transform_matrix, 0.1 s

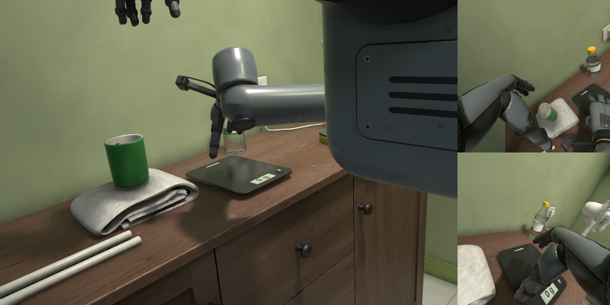R 612 -167 121, 38 3 -92, 57 -79 21, 96, tips 17 -13 122, 29 106 123, 6 107 125, -18 107 121. L 605 -51 384, 0 0 -100, -100 0 0, 96, tips 17 13 122, 29 -106 123, 6 -107 125, -18 -107 121. Camera -27 343 342, 73 -61 -30, -66 -74 -11
right matrix: 0.729 0.570 0.380 0.612 0.606 -0.795 0.029 -0.167 0.318 0.210 -0.925 0.121; gripper: 0.096; thumb: 0.017 -0.013 0.122; index: 0.029 0.106 0.123; middle: 0.006 0.107 0.125; ring: -0.018 0.107 0.121
left matrix: 0.000 -1.000 0.000 0.605 -1.000 0.000 -0.001 -0.051 0.001 0.000 -1.000 0.384; gripper: 0.096; thumb: 0.017 0.013 0.122; index: 0.029 -0.106 0.123; middle: 0.006 -0.107 0.125; ring: -0.018 -0.107 0.121

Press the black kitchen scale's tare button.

right matrix: 0.729 0.593 0.342 0.607 0.640 -0.767 -0.037 -0.218 0.240 0.246 -0.939 0.114; thumb: 0.017 -0.012 0.123; index: 0.029 0.106 0.124
left matrix: 0.000 -1.000 0.000 0.604 -1.000 0.000 0.000 -0.052 0.000 0.000 -1.000 0.384
